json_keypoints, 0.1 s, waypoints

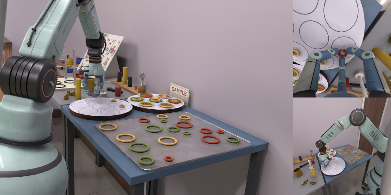R 381 365 57, -1 0 -100, 21 98 -1, 24, tips 0 -19 146, 18 10 146, -18 10 146. Base. Camera -294 -832 419, 62 74 -26, 78 -63 5
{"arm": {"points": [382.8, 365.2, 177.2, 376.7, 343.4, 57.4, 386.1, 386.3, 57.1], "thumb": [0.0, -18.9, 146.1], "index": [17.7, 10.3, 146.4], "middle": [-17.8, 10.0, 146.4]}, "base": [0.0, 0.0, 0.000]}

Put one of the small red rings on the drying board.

{"arm": {"points": [381.8, 367.9, 174.8, 377.3, 353.8, 54.8, 383.7, 382.7, 54.8], "thumb": [0.0, -16.3, 145.1], "index": [14.0, 8.6, 145.5], "middle": [-14.6, 8.4, 145.3]}, "base": [-0.3, -0.3, 0.000]}
